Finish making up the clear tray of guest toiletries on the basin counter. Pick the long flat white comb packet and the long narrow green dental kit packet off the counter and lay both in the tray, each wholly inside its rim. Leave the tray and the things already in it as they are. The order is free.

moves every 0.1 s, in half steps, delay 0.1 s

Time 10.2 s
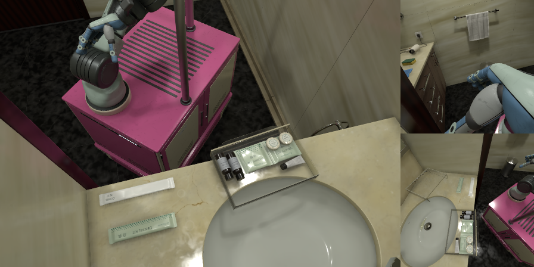C562 R431636385478565427404497527081t513490603i518589604m503590605r489590602l476588586e453635513

hold
Rm500499500
Ri498500500m500484499r500491501l500498501
Ri496500500m500463488r500464495l502480506
Ri496500500m501453468r502446473l505455497
Ri497500500m502465463r502457456l506449473
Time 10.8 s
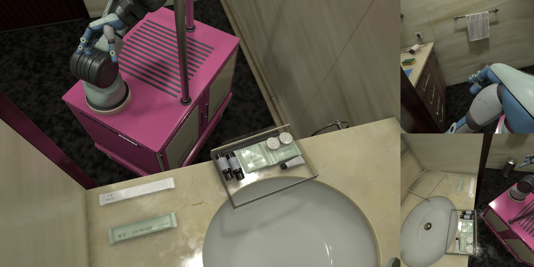C562 R431636385478565427404497527065t513490603i514589604m504545584r490543587l479554589e453635513

Rl503468461
Rl502489471
Rm500499494l501499488
Rt500501500r500500496l501500495
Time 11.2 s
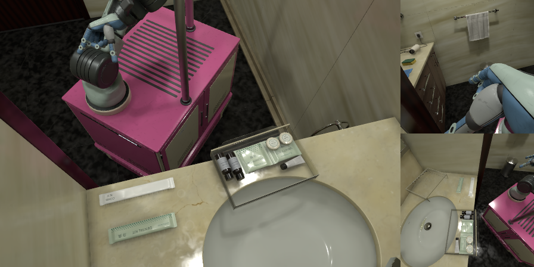C562 R431636385478565427404497527061t513490603i513589604m505537565r491533559l482532553e453635513

R499504491503492503500t500508501i500492501m500500497l500501496
R499510478508478506500t500511498i500489497
R495516470511470509500t500514492i500487491
R495518465513466510500t500513487i500488487
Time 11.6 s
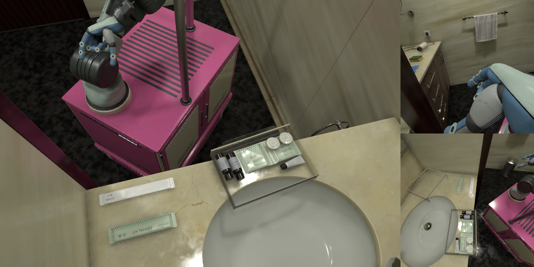C562 R431638381485568428401492514042t513501602i513576601m505537563r491533556l482533550e448631513

R496520464513466510500t500511493i500493496r500500499
R496520464512466512500t500514498i501487497m500500498r500500498l500500498e443458491
R498520464512466512500t500501497i500499497m500500499r500501500l501500500
R500520465514466513500t500506499i501493497m500500499r500501499l500500499
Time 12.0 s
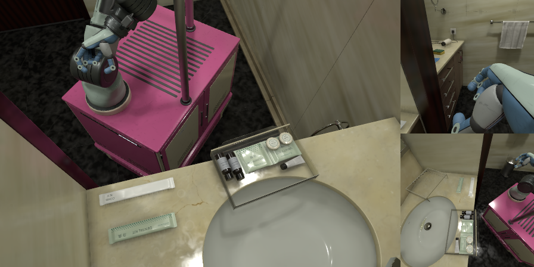C562 R430643373497574433402484487022t513515594i514563594m505537562r491533555l482533549e436621511

R502520464514466513500t499493498i499505498m500500501r500500501l500500501
R506520466512466512500t499496498
R510522465512466512500
R512520466512466514500t500499498
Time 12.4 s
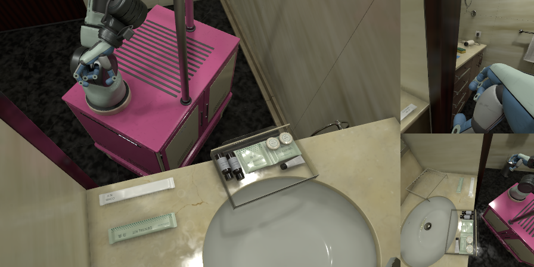C562 R432648365506581441411478461029t512510591i513568592m505537562r491533556l482533550e426613506

R514520467512464514500
R518522468512464514500e455460463
R524522469510466513500e459460459
R526522470510466513500
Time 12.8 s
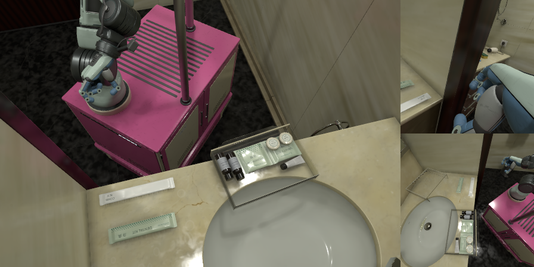C562 R437654358512587452429473434029t513510591i513568592m505537562r491533556l482533550e418604498

R530524469510466513500
R532524470510466513500
R535526469509466515500
R539526469507464514500
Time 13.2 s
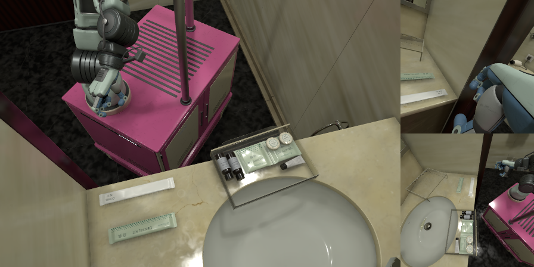C562 R443659352513591461449472419029t513510591i513568592m505537562r491533556l482533550e412596487

R542528468508464512500
R543532466508466512500
R542536463507466514500
R543538460507466514500
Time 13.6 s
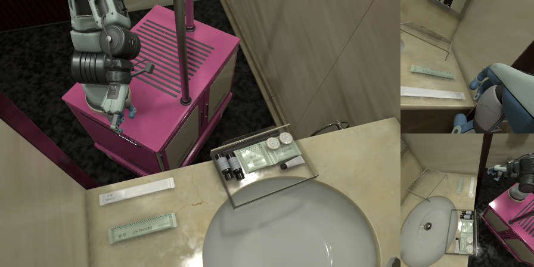C562 R452666345513594470475474407029t513510591i513568592m505537562r491533556l482533550e411589472

R545540456509464515500
R547544455507464514500e503472397
R546548452506466516500
R545552450506466516500
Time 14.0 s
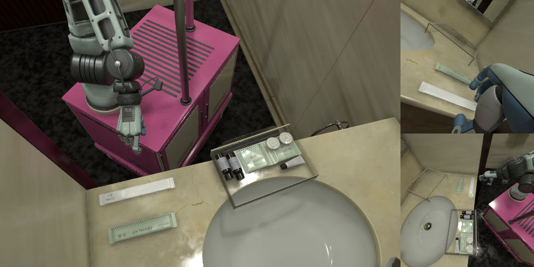C562 R462676335509597479503478402029t513510591i513568592m505537562r491533556l482533550e412583450

R540550452505468513500
R536544457504472510500
R525528472502482505500
R511510489499492502500
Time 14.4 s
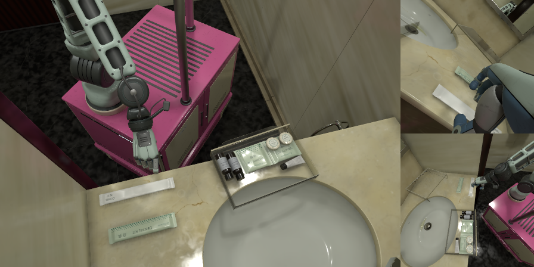C562 R469685326505598483524483405029t513510591i513568592m505537562r491533556l482533550e409581425

R504498500500498500500
hold
R499498502
hold
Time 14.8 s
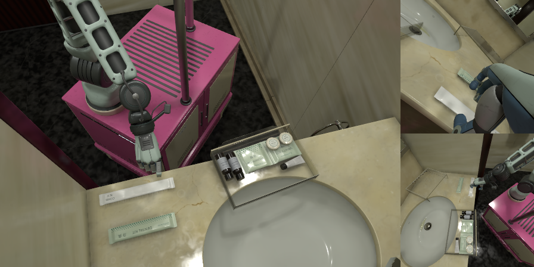C562 R470685326505599483525483405029t513510591i513568592m505537562r491533556l482533550e409581425

R500508489504500502500
R502522470509500504500
R502536455514500504500
R504544450516502503500
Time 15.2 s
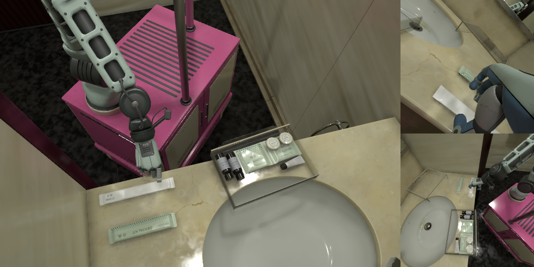C562 R470691319502600491525491404029t513510591i513568592m505537562r491533556l482533550e404582411

R503550458517502505500
R502550479516500504500
R501542494510500502500
R500532500
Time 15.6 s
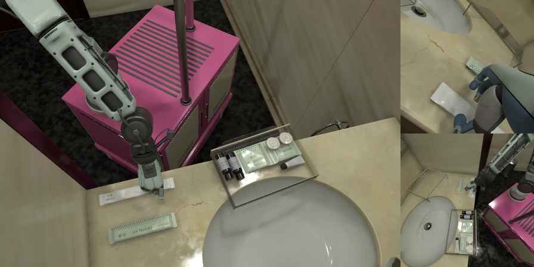C562 R470701315500600501525501403029t513510591i513568592m505537562r491533556l482533550e399587391

R501524503
R501518503
R501512503
hold
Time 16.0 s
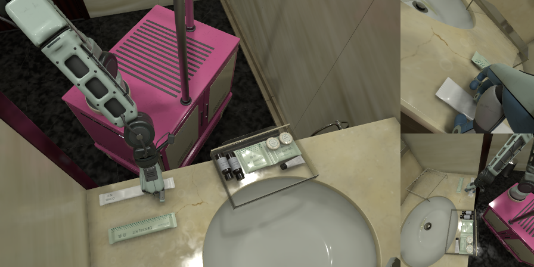C562 R470703315500600500525500403029t512511590i513568591m505537562r491533556l482533550e400588388

hold
R499510502t501504500i500495501
R499506502t501505500
R499500502
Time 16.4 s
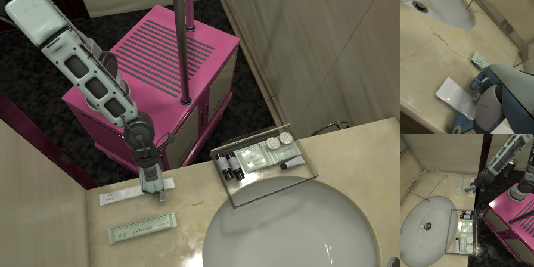C562 R470703314500600501525500403025t513514590i513566591m505537562r491533556l482533550e399588388

R501498503t501504500i500495500
Ri501495500
Rt501502500i501495500
Ri500495500
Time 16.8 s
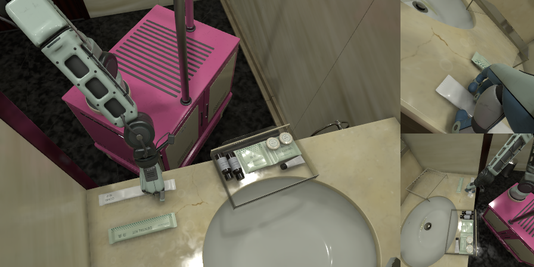C562 R470703315500600501525501403020t514517590i514561591m505537562r491533556l482533550e400588388

Rt500502500i500495500
Rt500502500i500495500
Rt500504500i500495500
Rt501504500i501495500
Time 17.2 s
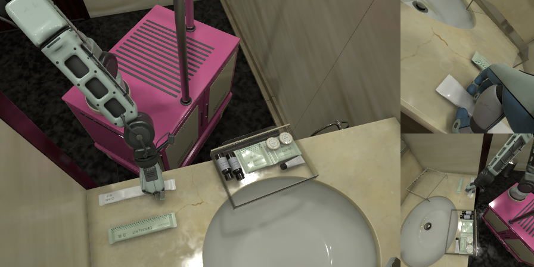C562 R470703315500600501525501403014t514519591i514556591m505537562r491533556l482533550e400588388

Rt501504500i501495500
R499498502t501504500i501495500
Ri500495500
Rt500504500
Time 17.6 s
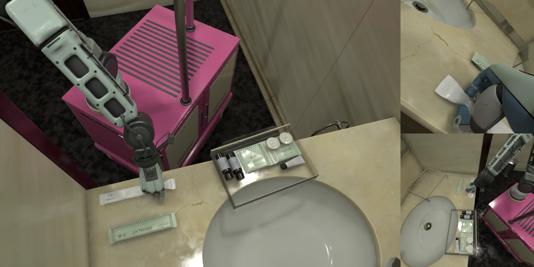C562 R470703315500600501525501403007t515524591i515550592m505537562r491533556l482533550e400588389

Rt500504500
Rt500504500
Rt500504500
Rt500504499
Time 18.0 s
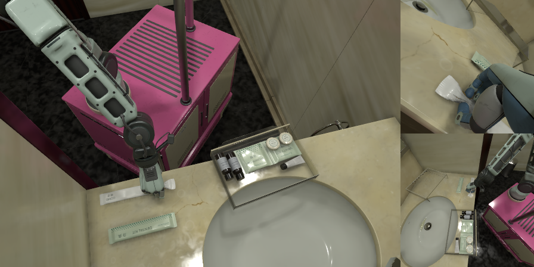C562 R470703315500600501525501403002t515528591i515549592m505537562r491533556l482533550e400588389

Rt500501499i500498499
Rt500503498i501495498m500500498r500500498l501500498
Rm500500497
Ri501496498r500500497
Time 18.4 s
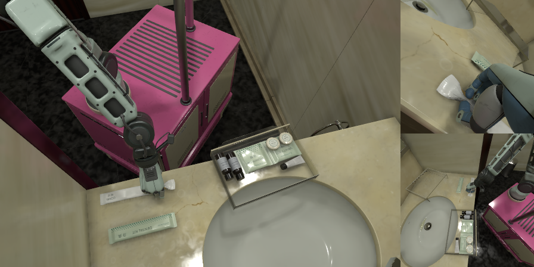C562 R470703315500600501525501403000t514530590i516546591m505537561r492533554l482533549e400588389

Rt500503499i500497499m500500497l500500498
Ri500497499r500500498
Rm500500497r500500498l500500498
Rr500500498l500500498
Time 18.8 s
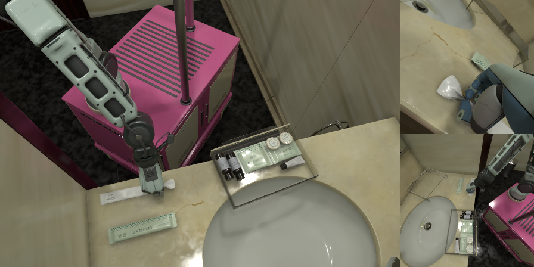C562 R470703315500600501525501403000t514530590i516544590m505537557r492533552l482533546e400588388

Rt500502499i500499500r500501498l500501498
Rt500501500r500501499l500501500
Ri500499500m500500501r500501500
Rm500500502r500500502l501500502
Rm500500503
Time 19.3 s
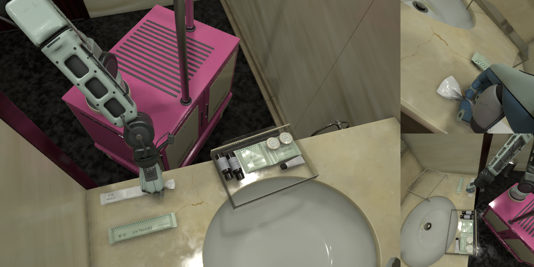C562 R470703315500600501525501403000t514530590i516545591m505536557r492534551l482534546e400588389

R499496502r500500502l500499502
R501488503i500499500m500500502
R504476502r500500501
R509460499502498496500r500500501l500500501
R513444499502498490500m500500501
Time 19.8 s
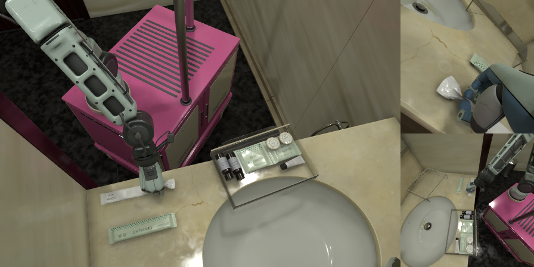C562 R471700315500600501525501403000t514530590i516545592m505536560r492534553l482533548e399587392

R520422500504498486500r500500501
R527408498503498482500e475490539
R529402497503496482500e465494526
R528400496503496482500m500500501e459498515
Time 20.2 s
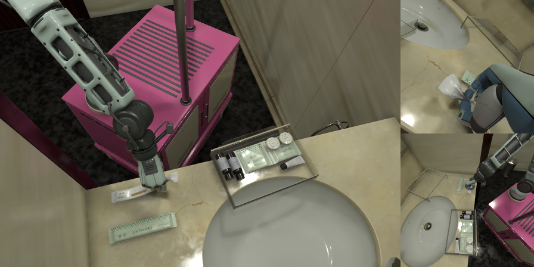C562 R476683314512599503527500404000t514530590i516545592m505536560r492534554l482533549e394584400

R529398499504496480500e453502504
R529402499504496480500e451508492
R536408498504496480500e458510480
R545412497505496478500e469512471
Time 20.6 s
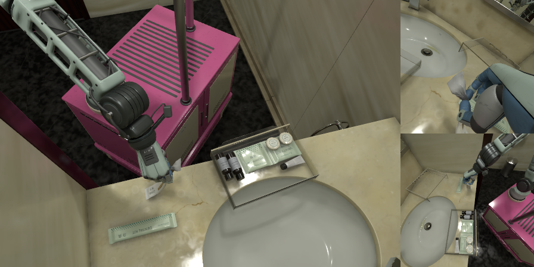C562 R483662314525597507530499404000t514530590i516545592m505536561r492534554l482533549e384586399

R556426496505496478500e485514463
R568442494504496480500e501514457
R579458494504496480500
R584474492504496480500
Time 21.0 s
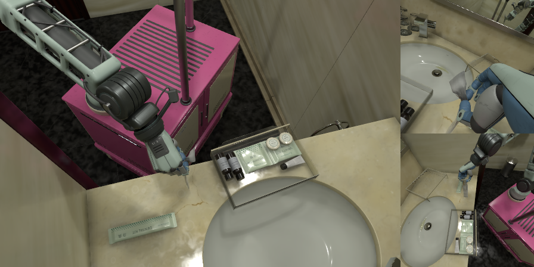C562 R496647312539591511532498405000t514530590i516545592m505536561r492534554l482533549e384589390

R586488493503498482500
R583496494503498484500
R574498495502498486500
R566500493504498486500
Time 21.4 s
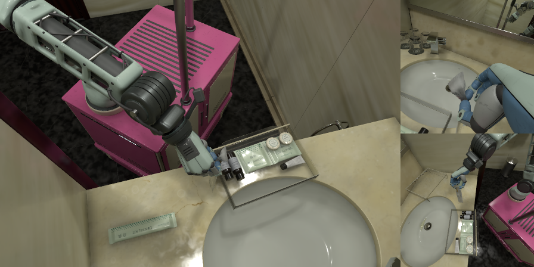C562 R514645311550585515534496406000t514530590i516545592m505536561r492534554l482533549e393591381

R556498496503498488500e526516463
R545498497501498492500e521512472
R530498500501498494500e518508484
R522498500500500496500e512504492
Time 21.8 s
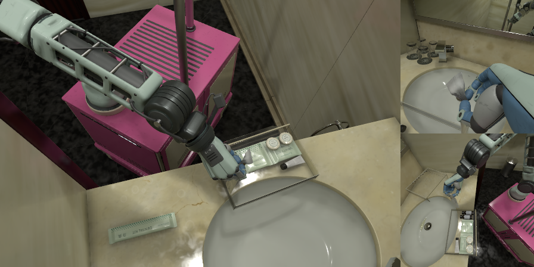C562 R526644310556581517535496406000t514530590i516545592m505536561r492534554l482533549e398594375

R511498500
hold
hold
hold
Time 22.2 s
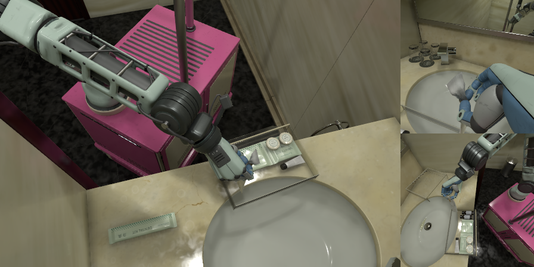C562 R528645309558580517535495406000t514530590i516545592m505536561r492534554l482533549e399594374

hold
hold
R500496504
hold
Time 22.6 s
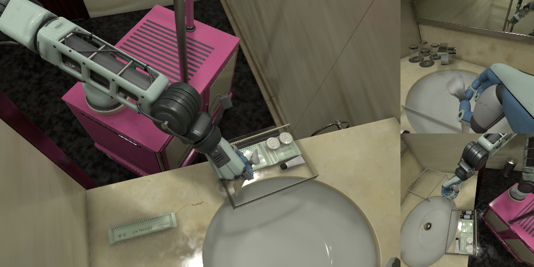C562 R528645309558580517535495406000t514530590i516545592m505536561r492534554l482533549e399594375

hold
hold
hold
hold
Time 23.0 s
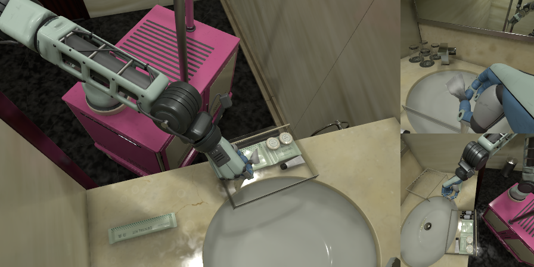C562 R528644310558580517535495406000t514530590i516545592m505536561r492534554l482533549e399594375

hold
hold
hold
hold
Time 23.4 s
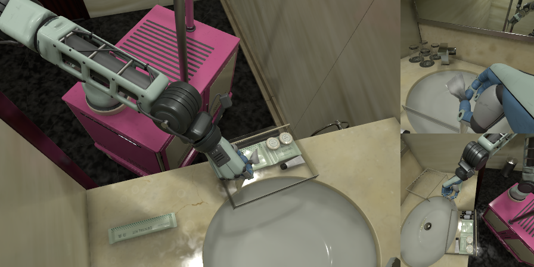C562 R528644310558580517535495406000t514530590i516545592m505536561r492534554l482533549e399594375

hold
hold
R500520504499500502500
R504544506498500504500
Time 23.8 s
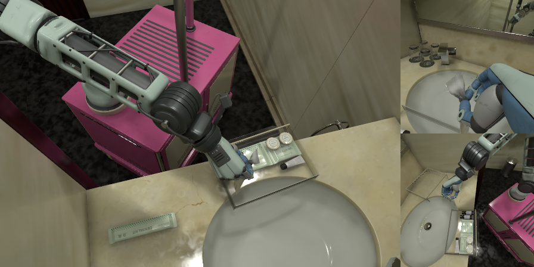C562 R528645310557580517535495406000t514530590i516545592m505536561r492534554l482533549e400594375

R517558512498500506500
R532560516497500507500
R549558523497500507500
R557556524497500507500
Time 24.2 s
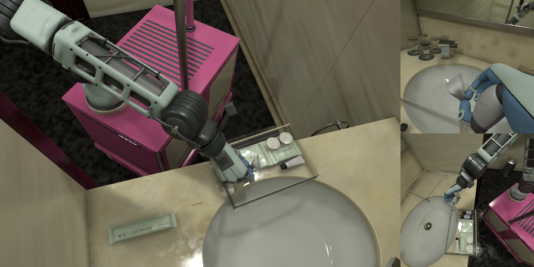C562 R533658312554583516535495406000t514530590i516545592m505536561r492534554l482533549e409594376

R559554525496500509500e570508499
R560556523497500507500
R559556525497502507500
R559554525497502507500
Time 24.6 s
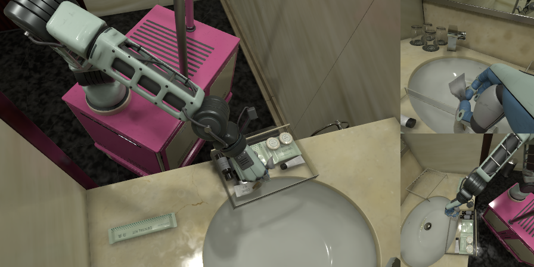C562 R545670317549586514535495407000t514530590i516545592m505536561r492534554l482533549e425596376

R559554525497500507500
R558556522497500507500
R559556525497500507500
R557554524497500507500e564530492
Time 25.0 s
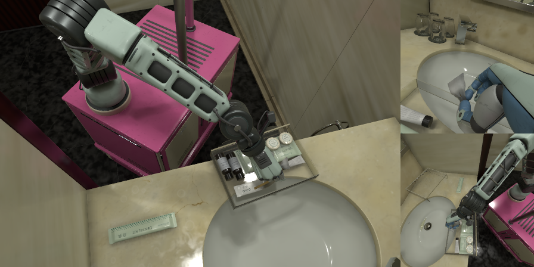C562 R558683321544589512535495407000t514530590i516545592m505536561r492534554l482533549e440601376

R550546521498502506500
R540538517498502504500
R531526513
R522518509
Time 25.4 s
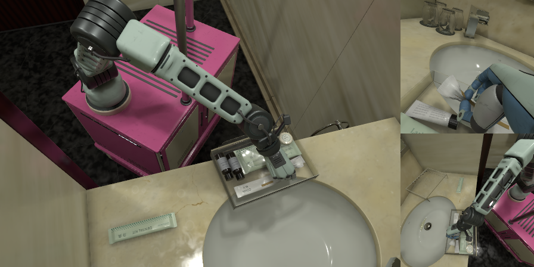C562 R568693325541591511535496406000t514530590i516545592m505536561r492534554l482533549e450606375

R512508507
hold
hold
hold
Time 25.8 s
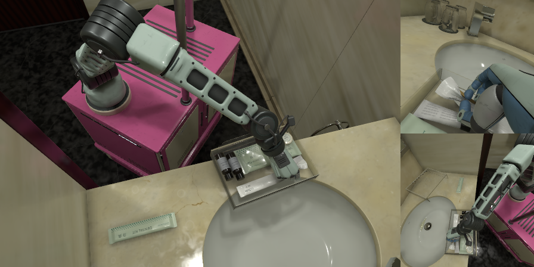C562 R570695326541591511535495406000t514530590i516545592m505536561r492534554l482533549e452607375

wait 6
Rt501500500i500500499l501500501
Rt500497500i499504500r500500501
Rt500494500i499509500m500501501
Rt500493500i499510500r500500501
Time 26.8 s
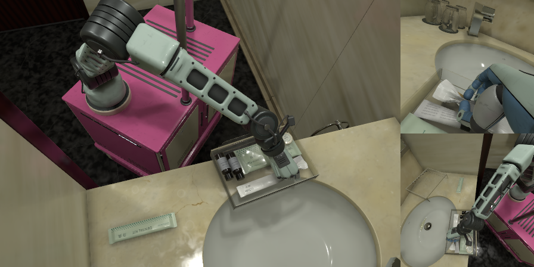C562 R570695326541591511535495406002t514528590i515549591m505536561r492534555l482533549e452607375

Ri499508500m500500501
hold
hold
hold
R499490502
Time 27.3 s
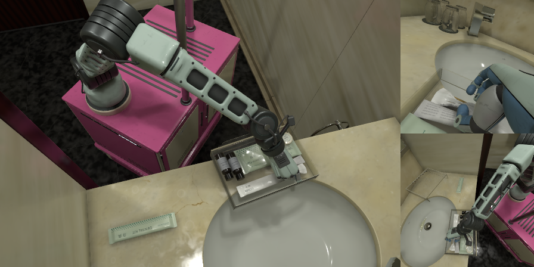C562 R570695326541591511535495406011t514523590i514557591m505536562r492534555l482533550e452607375

R497472501499500502500
R490450498498500506500
R471430492495500513500
R453420487494502519500
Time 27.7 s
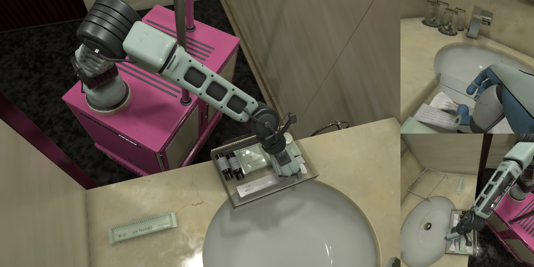C562 R568688326538592510535495406011t514523590i514557591m505536562r492534555l482533550e447604375

R439424481494504524500
R425440477494502524500
R412464471494502525500
R405486468494504525500e455480509
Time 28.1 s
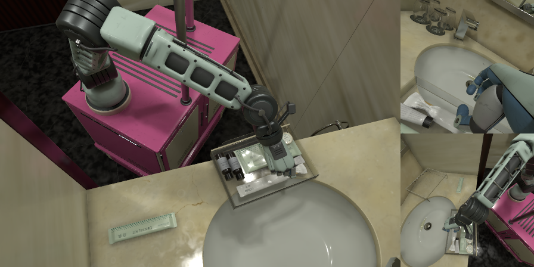C562 R554674320522597505534497406011t514523590i514557591m505536562r492534555l482533550e437599378

R399498466494504525500
R397504467494502525500
R398504470494502525500
R399504468494504525500
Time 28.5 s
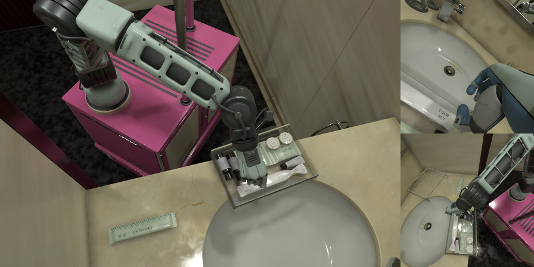C562 R531674313503600500532499405011t514523590i514557591m505536562r492534555l482533550e428594381

R399504466494504524500
R397504465494502524500
R399506468494502525500
R400504469494502525500
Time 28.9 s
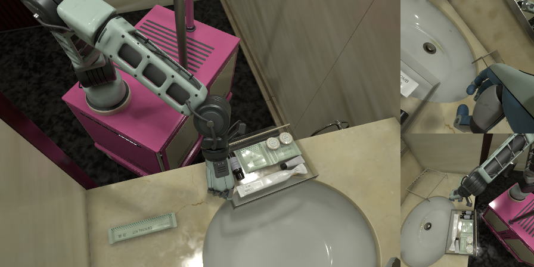C562 R508675305485599495531500405011t514523590i514557591m505536562r492534555l482533550e422591385

R397506467494504525500
R399504468494504525500
R399504466494502525500
R399506468494502525500
